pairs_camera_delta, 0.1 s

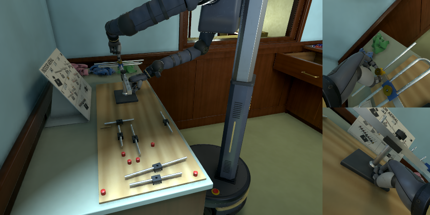R -174 -82 1256, -33 88 33, -90 -19 -39, 0, tips 34 67 99, 20 42 63, 5 40 64, -10 37 58, -22 37 54. L -264 -305 1338, 1 89 45, 13 44 -89, 12, tips 15 -28 124, 15 -67 125, 7 -45 64, -10 -41 57, -22 -40 52. Base. Camera 1298, -1 -89 -46

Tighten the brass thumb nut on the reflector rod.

R: position x=+3 y=+12 z=+11 rotation rx=+1.2 ry=+0.4 rz=-0.4 thumb thumb_x=-2 thumb_y=-10 thumb_z=+8 index index_x=+0 index_y=-1 index_z=+1 middle middle_x=+0 middle_y=+0 middle_z=+0 ring ring_x=+0 ring_y=+0 ring_z=+0 little little_x=+0 little_y=+0 little_z=+1 | L: position x=-1 y=+1 z=+1 rotation rx=-0.1 ry=-15.3 rz=-8.0 grip=+4 thumb thumb_x=+0 thumb_y=+3 thumb_z=+0 index index_x=+0 index_y=-2 index_z=+0 middle middle_x=+0 middle_y=+1 middle_z=+1 ring ring_x=+0 ring_y=+0 ring_z=+0 little little_x=+1 little_y=+0 little_z=+0 | base forward=+0 left=+0 turn_left=+0.0
